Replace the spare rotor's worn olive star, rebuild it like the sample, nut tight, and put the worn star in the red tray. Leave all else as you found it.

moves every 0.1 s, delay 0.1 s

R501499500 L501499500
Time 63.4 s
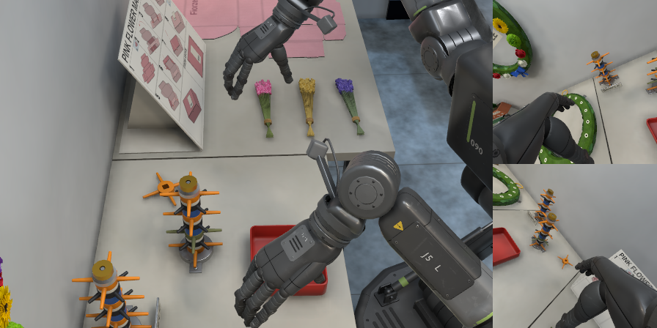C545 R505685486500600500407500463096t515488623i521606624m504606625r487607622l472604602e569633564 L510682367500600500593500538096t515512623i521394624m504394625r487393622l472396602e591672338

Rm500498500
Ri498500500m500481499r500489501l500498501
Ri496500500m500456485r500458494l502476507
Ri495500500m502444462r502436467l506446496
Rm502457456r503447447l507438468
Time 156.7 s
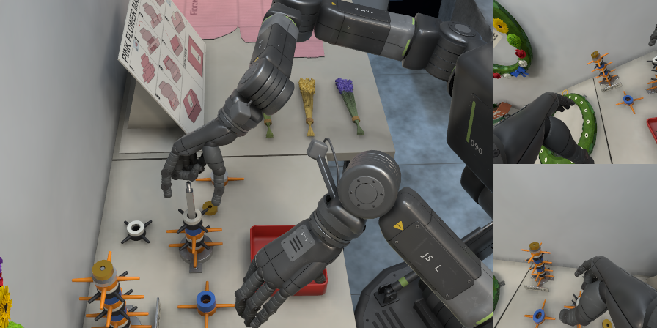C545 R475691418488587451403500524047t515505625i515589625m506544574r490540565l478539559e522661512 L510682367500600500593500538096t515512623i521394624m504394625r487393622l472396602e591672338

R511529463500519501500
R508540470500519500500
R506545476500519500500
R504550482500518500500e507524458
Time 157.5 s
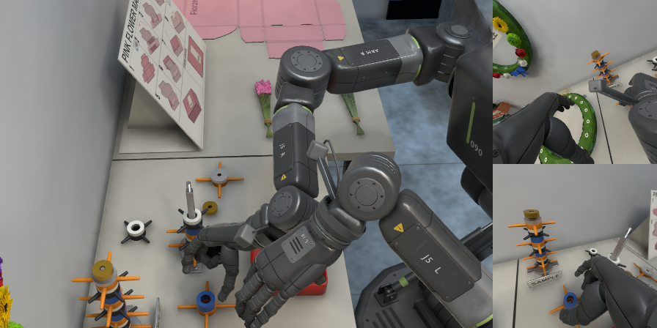C545 R479722396467587463425500566047t515505625i515589625m506544574r490540566l479539559e525674475 L510682366500600500593500538096t515512623i521394624m504394625r487393622l472396602e591672337

R501513501
hold
hold
hold
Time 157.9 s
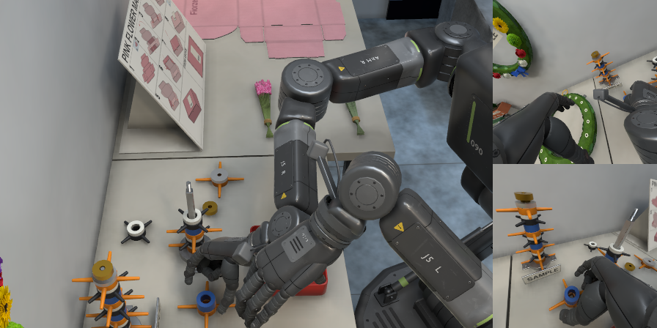C545 R479729396465587464428500569047t515505625i515589625m506544574r490540566l479539559e526678473 L510682367500600500593500538096t515512623i521394624m504394625r487393622l472396602e591672337

hold
hold
R500498502
R500498503
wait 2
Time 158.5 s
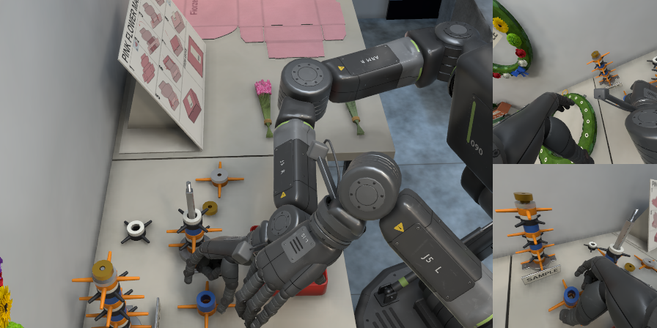C545 R479729396465587464428500569047t515505625i515589625m506544574r490540566l479539559e525678473 L510682367500600500593500538096t515512623i521394624m504394625r487393622l472396602e591672337

hold
R501507501t500504500i500495500
R501515502t500509500i500489500
R501520502t500511500i500488500
R500517502499501500500t500510500i500488500
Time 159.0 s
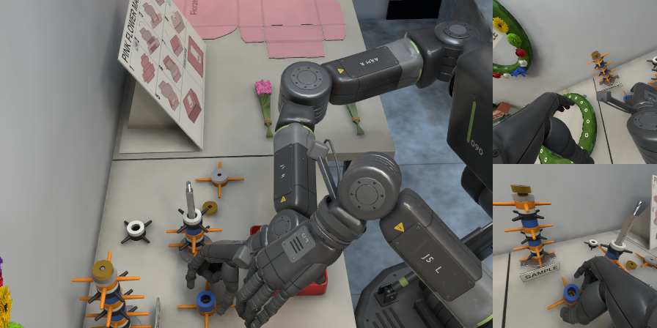C545 R479734396465587464428500569035t515512625i515580625m506544574r490540566l479539559e526681473 L510682367500600500593500538096t515512623i521394624m504394625r487393622l472396602e591672337

R500512501t500509500i500488500
R501506501t500509500i500488500
R501502501t500509500i500495500
Rt500510500i500497500
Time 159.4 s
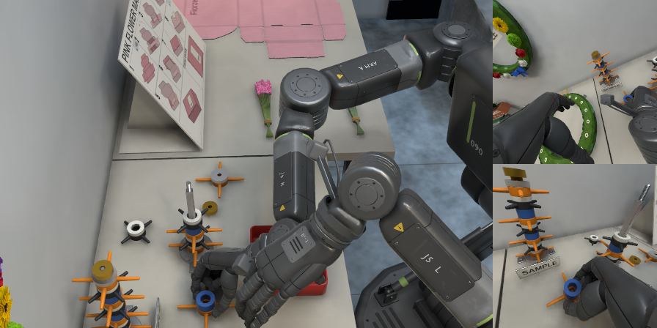C545 R479738396465586464428500570021t515520625i515569626m506544574r490540566l479539559e526683473 L510682367500600500593500538096t515512623i521394624m504394625r487393622l472396602e591672337

Rt500502499i500495499
Rt500504498i501489497m500500498r500500497l500501498
Rt500507497i501486496m500500497l501500497
R501498501t500510498i501488497r500500497l501501497
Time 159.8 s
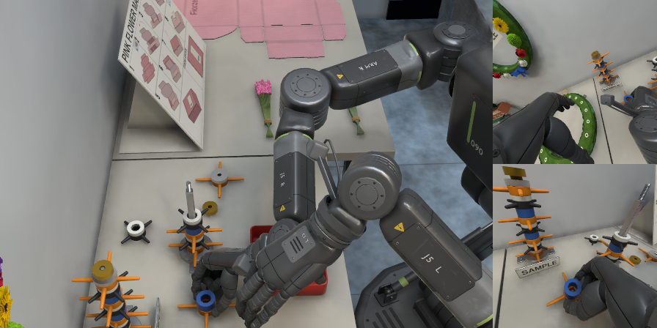C545 R479738397465586464428500570020t515520624i515567625m506544572r490540564l479539558e526683473 L510682367500600500593500538096t515512623i521394624m504394625r487393622l472396602e591672337

R501491501t500513498i501489498m500500497r500500497l501501497e500493499
R502483502m500500497r500500497e499488501
R506475506t501512498m500500497l500500498
R512471510t501510498i501490497m500500497r500500497l500500498
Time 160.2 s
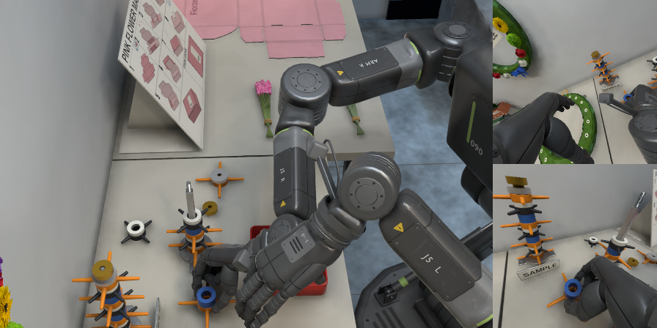C545 R480734397465586464428500570019t515521624i515567626m506544569r490540561l479540555e526681473 L510682367500600500593500538096t515512623i521394624m504394625r487393622l472396602e591672337

R516462516t501506499i501493498m500500497l500500498
R519455521t501505499i501494498m500500497r500501498l500501498e494475521
R518450524t501507499i501493499m500501498e495471524
R515449525500499500500t501509499i501492499e497470523
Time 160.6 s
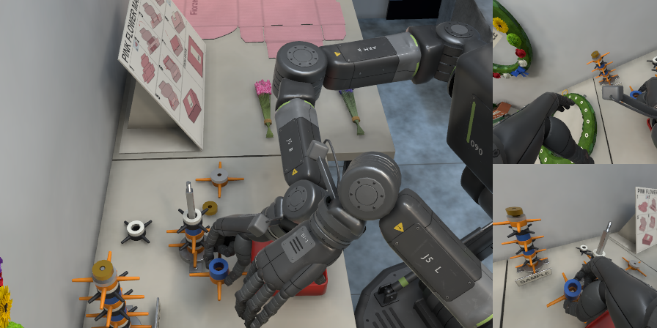C545 R486718403465586464428500570020t515521624i515567625m506544565r490541558l479540553e523673480 L510682367500600500593500538096t515512623i521394624m504394625r487393622l472396602e591672337

R510448527t500510498i501491498m500501499r500501499l500501499
R504449529t501511498i502489497m500500499
R495451532t501511498i502487497r499501498
R486456532i502488497m500500499
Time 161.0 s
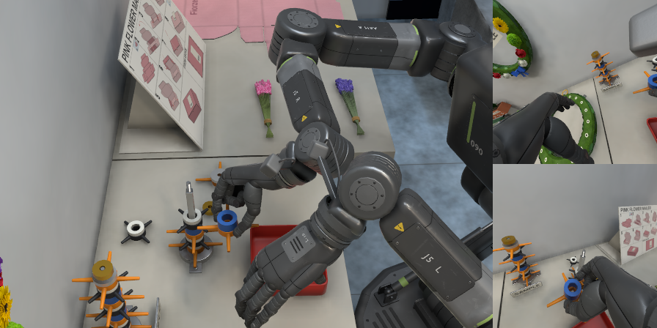C545 R489698414465586463427500569020t515521624i515567625m506545564r490542557l478542552e522661491 L510682367500600500593500538096t515512623i521394624m504394625r487393622l472396602e591672337

R474466532t501508499i501492498r499501499e502484529
R466477529t500505499i500495499r500501500
R466489522m500500502r500500501l501499501
R474498515r500499502l501499502
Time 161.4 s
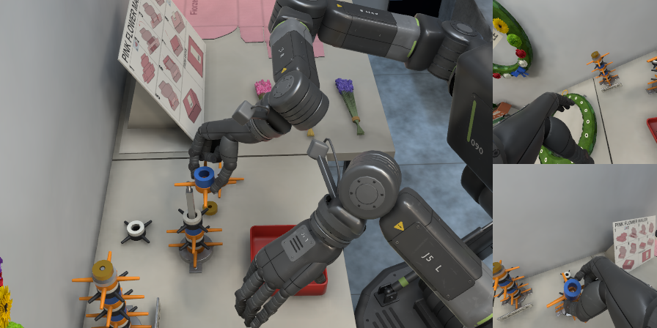C545 R478686426466586463428500569020t515521624i515567626m506545563r490543557l478542551e523655503 L510682367500600500593500538096t515512623i521394624m504394625r487393622l472396602e591672338

R486500507m500499503r500499502
R495499503
hold
hold
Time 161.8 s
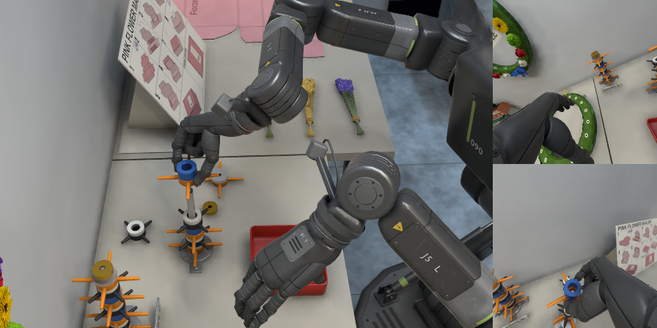C545 R472686429466586463427500569020t515521624i515567626m506544566r490542559l479541553e523656505 L510682367500600500593500538096t515512623i521394624m504394625r487393622l472396602e591672338

hold
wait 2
R502500499
hold
hold
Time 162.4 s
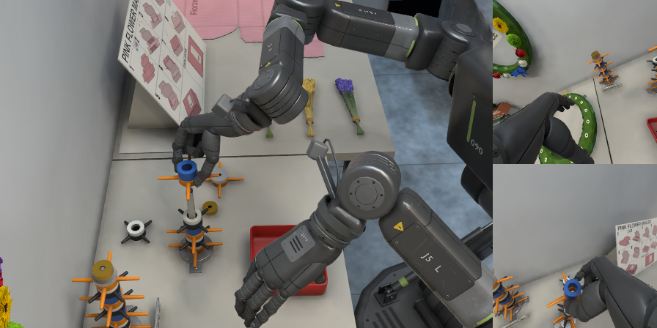C545 R473686428465586463428500569020t515521624i515567626m506544566r490542559l479541553e522656505 L510682367500600500593500538096t515512623i521394624m504394625r487393622l472396602e591672338

hold
R500500501501500500500
R500502501501501500500
R500508501
R500513501
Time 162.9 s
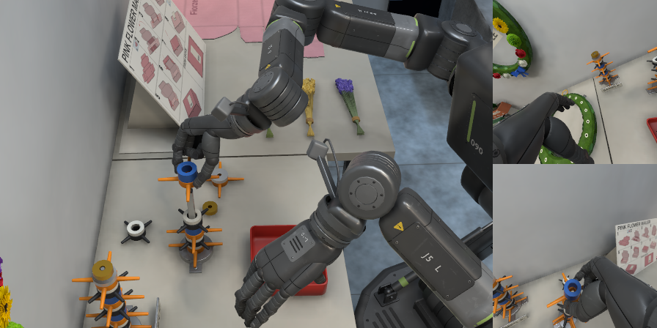C545 R472687429465587464428500569020t515521624i515567626m506544566r490542559l479541553e522656505 L510682367500600500593500538096t515512623i521394624m504394625r487393622l472396602e591672338

R501517501
R501519501
R501521501
R501523501e498509500
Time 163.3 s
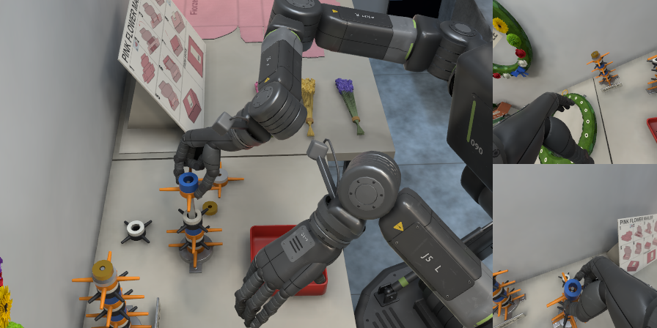C545 R472696429465587465428500570020t515521624i515567626m506544566r490542559l479541553e521661505 L510682367500600500593500538096t515512623i521394624m504394625r487393622l472396602e591672338

R501529500
R501532500
R501527501
R501518501
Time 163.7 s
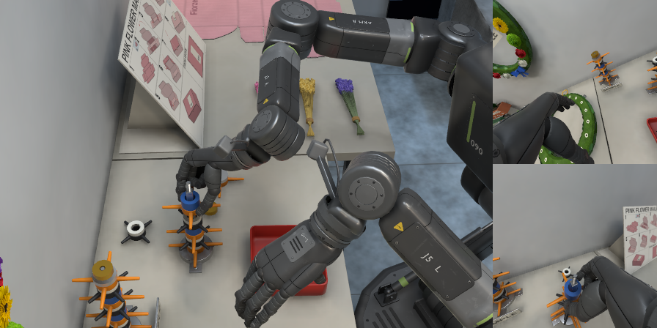C545 R472707429465587464428500570020t515521624i515567626m506544566r490542559l479541553e521665505 L510682367500600500593500538096t515512623i521394624m504394625r487393622l472396602e591672337

hold
R502501500
hold
hold
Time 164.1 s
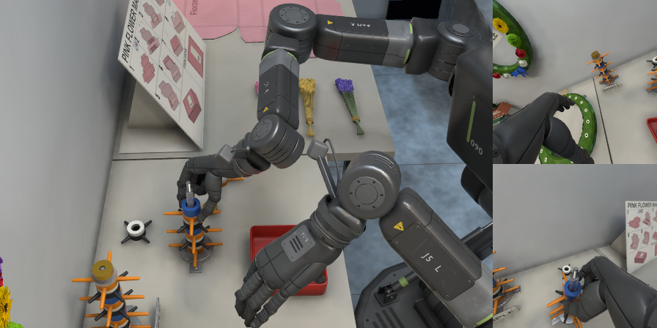C545 R472710429465587464428500570020t515521624i515568626m506544566r490542559l479541553e520668506 L510682367500600500593500538096t515512623i521394624m504394625r487393622l472396602e591672337

Rt501504500i501495499
Rt500501500i500498500
R501498500t500499500i500501500
Rt500499500i500501500
R501497501t500498500i500502500
R501494501t500497500i500502500
R501486501t500494500i500507500m500500501r500500501l500500501
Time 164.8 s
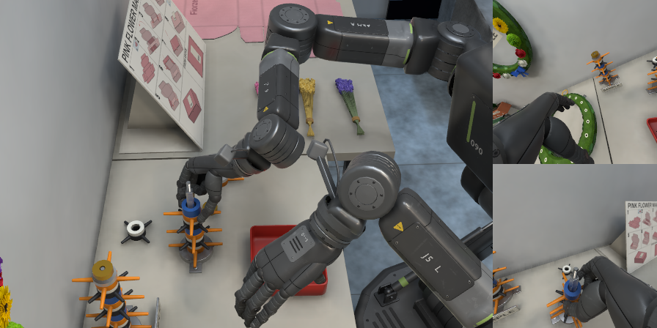C545 R472710429465587464428500570023t515519624i515570626m506544566r490542559l479541553e520668506 L510682367500600500593500538096t515512623i521394624m504394625r487393622l472396602e591672337

R501478501t500490500i500513500m500499503r500500502l500500502e502487500
R501477501t500486500i500516499m500500506l500500503
R501482504500499500500i500513499m500500506r500500502l500500503
R500490514500497500500t500494500r500500502
